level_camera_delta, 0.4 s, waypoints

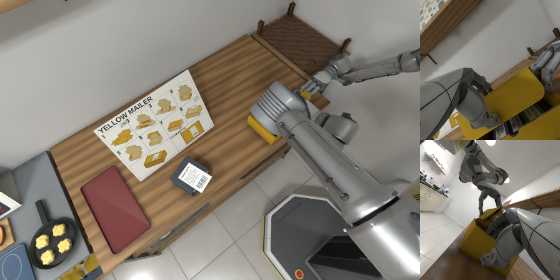R 406 854 605, -57 70 -43, -55 -71 -43, 47, tips 13 19 134, 25 82 135, 6 82 135, -12 83 132. L 298 781 497, -32 87 37, 56 49 -67, 49, tips 13 -17 134, 25 -82 135, 7 -82 136, -11 -83 132. Base. Camera 916, -4 90 43, 100 5 0

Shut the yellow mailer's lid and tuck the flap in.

R501510500501500497486t500500500i499487498m500490498r500500500 L498507503503500502482t500494499i500503499m500502499r500505500 B500500500
